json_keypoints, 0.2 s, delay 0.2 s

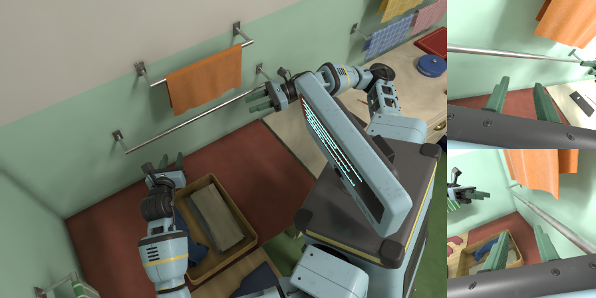R 510 -179 362, 65 72 -22, 74 -67 -3, 41. L 604 147 359, 48 -82 -30, -81 -55 21, 40. Base. Camera 142 491 1220, 33 -45 -83, -83 -56 -3
{"right": {"points": [431.8, -265.6, 388.8, 487.8, -158.3, 363.0, 532.5, -199.1, 361.4]}, "left": {"points": [546.0, 245.4, 394.4, 579.9, 130.2, 364.9, 628.0, 163.1, 352.2]}, "base": [0.0, 0.0, 0.000]}

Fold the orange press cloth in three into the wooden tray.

{"right": {"points": [428.9, -287.5, 398.9, 500.3, -187.3, 385.7, 539.4, -233.5, 384.9]}, "left": {"points": [585.7, 223.1, 400.5, 610.6, 102.6, 387.6, 663.8, 129.1, 381.4]}}
